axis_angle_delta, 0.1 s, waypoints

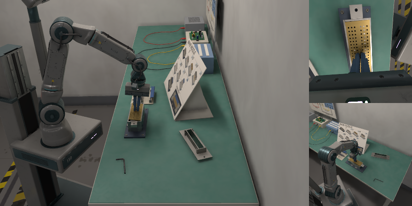R 395 201 81, -8 -12 -99, -92 -38 12, 3. Base. Camera 1125 -1031 909, -40 77 -49, 90 43 -5

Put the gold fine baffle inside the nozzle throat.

position: -0.1 0.0 -0.2; rotation: 0.88 -0.47 0.00 4.0; gripper: 0.0
base: 0.0 0.0 0.0
